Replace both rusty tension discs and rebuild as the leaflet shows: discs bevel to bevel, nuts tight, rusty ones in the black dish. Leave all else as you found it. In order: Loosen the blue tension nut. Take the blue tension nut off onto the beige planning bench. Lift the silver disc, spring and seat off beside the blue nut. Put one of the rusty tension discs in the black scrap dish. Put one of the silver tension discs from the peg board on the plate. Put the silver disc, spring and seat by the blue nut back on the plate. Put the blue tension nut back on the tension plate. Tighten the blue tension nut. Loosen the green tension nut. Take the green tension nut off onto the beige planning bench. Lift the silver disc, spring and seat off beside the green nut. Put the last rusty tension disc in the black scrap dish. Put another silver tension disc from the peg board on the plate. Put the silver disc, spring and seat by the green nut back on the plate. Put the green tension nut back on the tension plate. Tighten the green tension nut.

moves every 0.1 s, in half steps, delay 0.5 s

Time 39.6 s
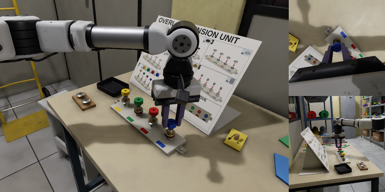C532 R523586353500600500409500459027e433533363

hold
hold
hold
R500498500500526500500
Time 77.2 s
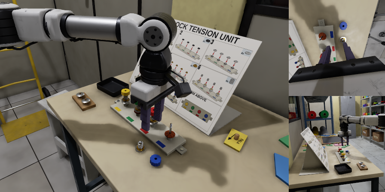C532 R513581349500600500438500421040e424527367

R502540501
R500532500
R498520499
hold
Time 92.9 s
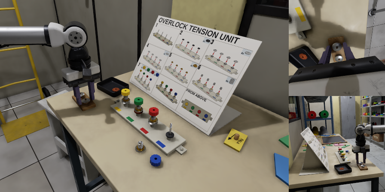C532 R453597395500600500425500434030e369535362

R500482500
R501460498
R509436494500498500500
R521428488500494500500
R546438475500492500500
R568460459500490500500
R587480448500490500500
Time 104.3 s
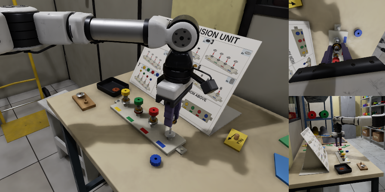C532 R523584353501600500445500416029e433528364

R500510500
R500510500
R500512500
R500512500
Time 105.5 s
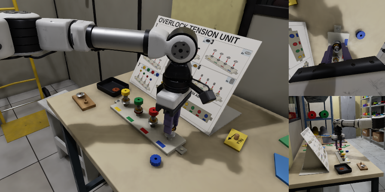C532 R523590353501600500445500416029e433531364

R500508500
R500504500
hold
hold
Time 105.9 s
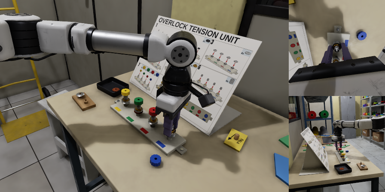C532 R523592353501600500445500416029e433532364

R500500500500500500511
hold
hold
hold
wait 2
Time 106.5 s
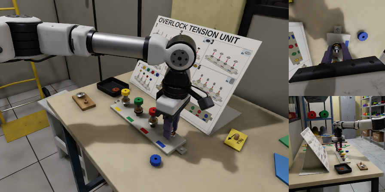C532 R523594353501600500445500416029e433533364

R500474500
R497448498
R489434484500508500500
R481444466500516500500
R467466438500524500500
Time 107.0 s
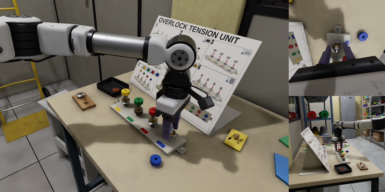C532 R523594353501600500445500416040e433533364

R456492419500528500500
R458526423499530502500
R468552443499526502500
R482560467499522502500
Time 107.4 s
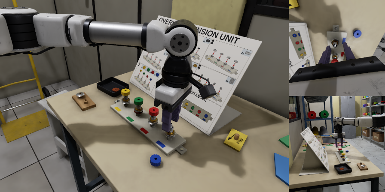C532 R521583350501600500441501419040e431527365

R491548486500514500500e497530498
R498528496500508500500
hold
hold
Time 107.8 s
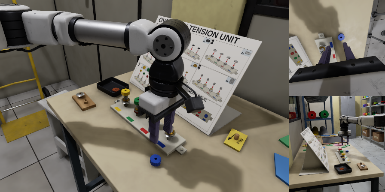C532 R513586335501600500427501432040e427529366

hold
R500504500500508500500
R500510500500518500500
R500520500500522500500
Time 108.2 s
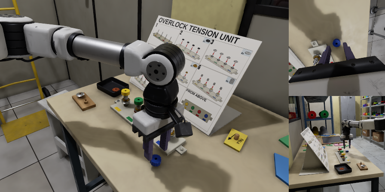C532 R512593333500600500422500438040e427533365

R502528501500520500500
R500532500500512500500
R500532500
R500520500
hold
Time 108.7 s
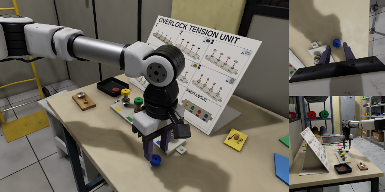C532 R512594333500600500417500444040e427534365

hold
R500500500500500500481
hold
hold
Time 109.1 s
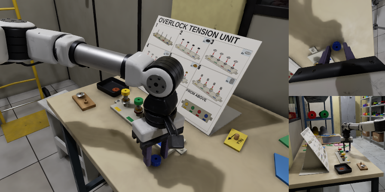C532 R512601334500600500414500450040e427536365

hold
hold
hold
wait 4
R500476500
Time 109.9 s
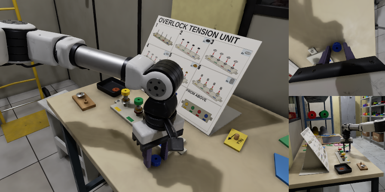C532 R512601334500600500414500450029e427536365

R500448500500498500500
R502422507500486500500
R506416515500472500500
R518422536500462500500
R529440554500460500500
R539468572500460500500
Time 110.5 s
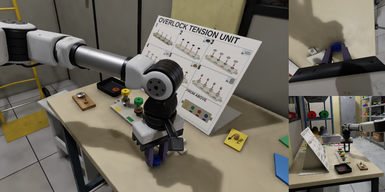C532 R512598334500600500414500450028e427534365

R541494576500462500500
R533512562500470500500
R520520540500480500500
R510516517501490498500
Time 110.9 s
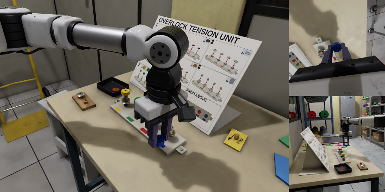C532 R515582338500600500425501434028e428526366

hold
hold
hold
hold
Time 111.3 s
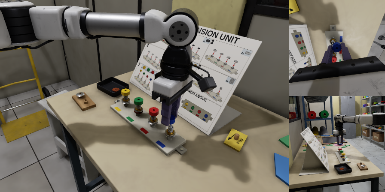C532 R522581352500600499443500418028e432526364

hold
R502502501
R502506501
R502508501
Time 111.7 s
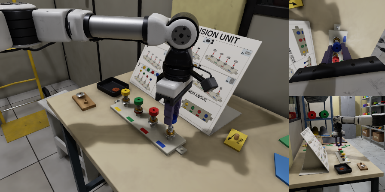C532 R523582353501600500445500416028e432526364

R500510500
R500510500
R501510498
R500512500
R500508500
hold
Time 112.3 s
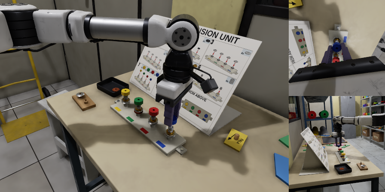C532 R523584353501600500445500416028e432527364

hold
R500502500500526500500
R500502500500556500500
R500502500500588500500e500500500
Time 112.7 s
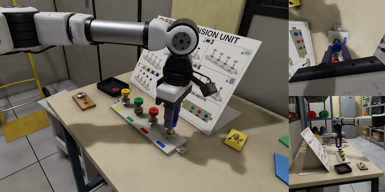C532 R523586353501600500445500416028e433528364

R499502502500610500500
R499502502500622500500
R500502500500624500500
R500502500500624500500
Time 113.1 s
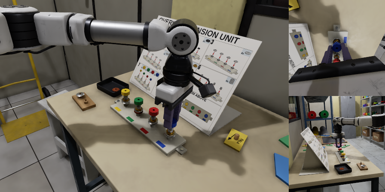C532 R523586353500600500431500427028e433528364

R500502500500624500500
R497502500498624499500
R497502500498624499500e497506500
R497502500500624500500
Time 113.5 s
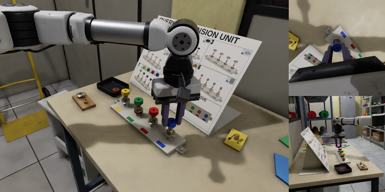C532 R523586353500600500400500499028e433527364

R497502500500624500500
R497502500500624500500
R497502500499624502500
R496502502499624502500
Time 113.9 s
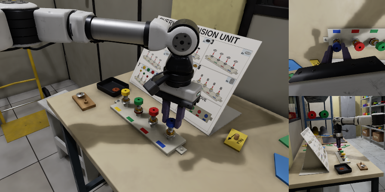C532 R523586353501600500434500575028e433526364

R496502502500624500500e496502502
R498502503500622500500
R498502503499622502500
R498502503500624500500
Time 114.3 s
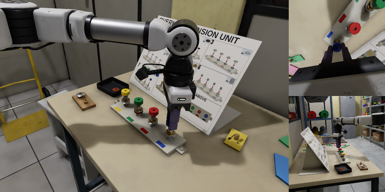C532 R523586353501600500515500599028e433525364

R498502503500624500500
R498502503500624500500
R498502503500624500500
R499502504502624501500
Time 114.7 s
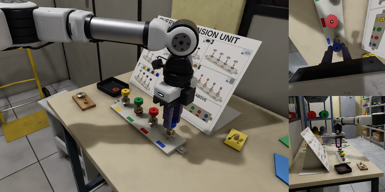C532 R523586353501600500585499553028e433525364

R499502504500620500500
R499502504500602500500
R499502504500578500510
R500502503501544498509
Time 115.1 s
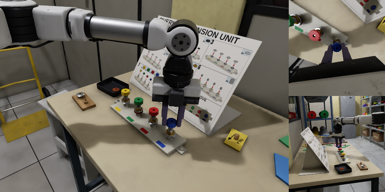C532 R523586352501600500595499470028e433524364

hold
hold
R500500500500500500500
R500500500
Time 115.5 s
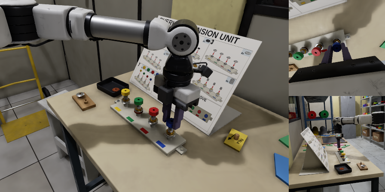C532 R523586353500600499552499414028e433524364

hold
hold
R500500500500472500500
R500500500500442500500
R500500500500412500500e500508500
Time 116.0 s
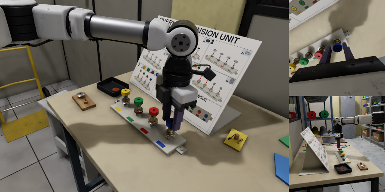C532 R523586353501600500545500411037e433524364

R500500500500392500500
R500500500500380500500
R500498500500376500500
R500500500500376500500
R500500500499376502500e501510498
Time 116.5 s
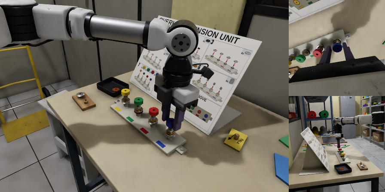C532 R523586353501600500566500425037e433524364

R500500500499376502500
R500500500500376500500
R500502500502376501500
R500500500500376500500
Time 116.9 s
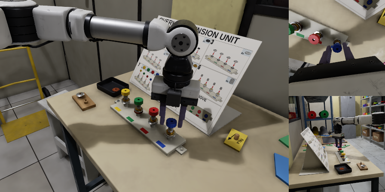C532 R523586353501600500600499499037e433524364

R500500500500376500500
R500500500500376500500
R500500500502376501500
R500500500502376501500
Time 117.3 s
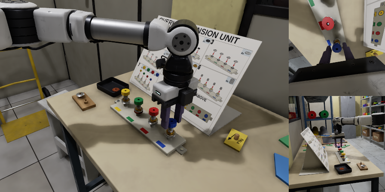C532 R523586353500600500566500575037e433526364

R500500500500376500500
R500500500500376500500e497512500
R500500500500376500500
R500500500502376501500
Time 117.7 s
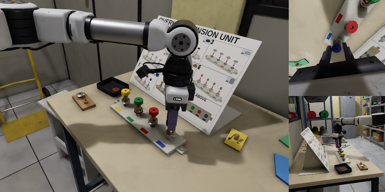C532 R523586353500600500485500599037e433526364

R500498500502376501500
R498500499500376500500
R500502500500376500500
R500500500500380500500
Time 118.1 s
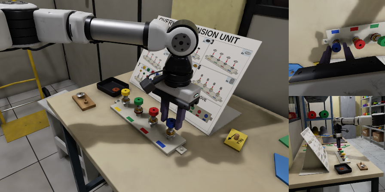C532 R523586353501600500415501553037e433527364

R500500500500398500500
R500500500500422500484
R500500500500456500500e500506500
hold
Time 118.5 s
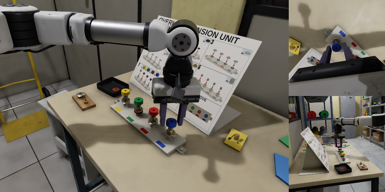C532 R523586353501600500405501469037e432528364

hold
hold
hold
hold
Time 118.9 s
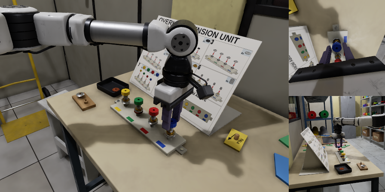C532 R523586353501600500443500418037e432528364

hold
R500500500500526500500
R500500500500556500500
R500500500500588500500
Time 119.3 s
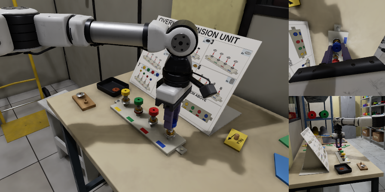C532 R523586353501600500445500416027e432529364

R500500500500610500500
R500500500500620500500
R500500500500624500500
R500500500500624500500
R498500499500624500500
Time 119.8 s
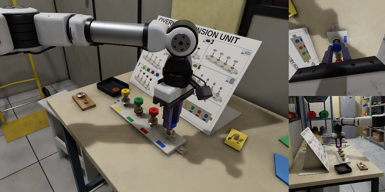C532 R523586353501600500420501439027e432528364

R498500499500624500500e500500500
R497500500500624500500
R497500500500624500500
R497500500500624500500
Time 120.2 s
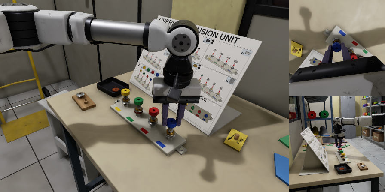C532 R523586353501600500402500520027e433526364

R497500500499624502500
R497500500499624502500
R496500502500624500500
R498500503500624500500e497506500
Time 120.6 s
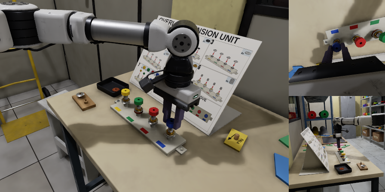C532 R523586353501600500452500588027e433526364

R498500503500624500500
R498500503500624500500
R498500503500624500500
R498500503500624500500
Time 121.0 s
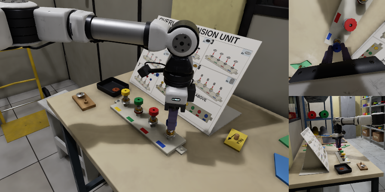C532 R523586353501600500535500593026e433525364

R498500503500624500500
R498500503500624500500
R498500503500622500500
R498500503500620500500
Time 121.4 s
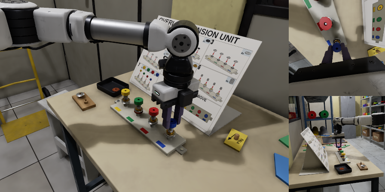C532 R523586353501600500594499533026e433525364

R498500503500602500500
R500500503500578500511
R500500503500544500500e497506500
hold
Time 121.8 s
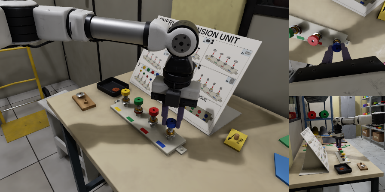C532 R523586353500600500587500450026e433524364

R499500502
hold
hold
hold
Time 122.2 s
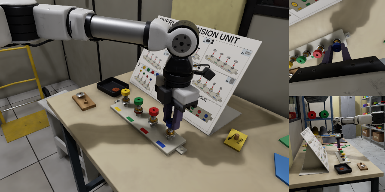C532 R523586353500600500546500411030e433524364

R500502500500474500500
R500500500500444500500
R500500500500412500500
R500500500500390500500
R500500500500378500500
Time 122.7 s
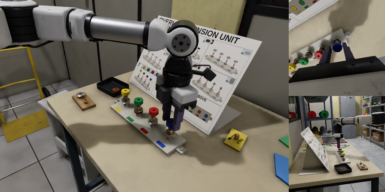C532 R523586353500600500546500411037e433524364

R500500500500376500500e497506500
R500500500500376500500
R500500500500376500500
R500500500500376500500
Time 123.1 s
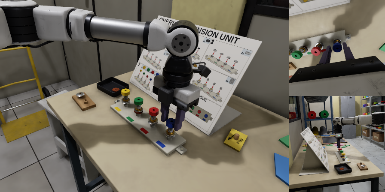C532 R523586353500600500579500439037e433524364

R500500500500376500500
R500500500500376500500
R500500500500376500500e500506500
R500500500500376500500
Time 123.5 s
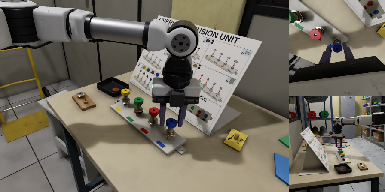C532 R523586353501600500598499521037e433525364

R500500500500376500500
R500500500500376500500
R500500500500378500500e500506500
R500500500499378502500
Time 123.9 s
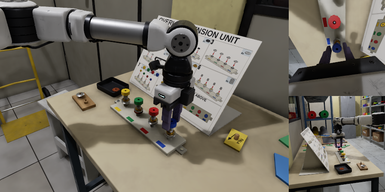C532 R523586353501600500548500588037e432525364

R500500500499376502500
R500500500502376501500e501508498
R500500500502376501500
R500500500500376500500
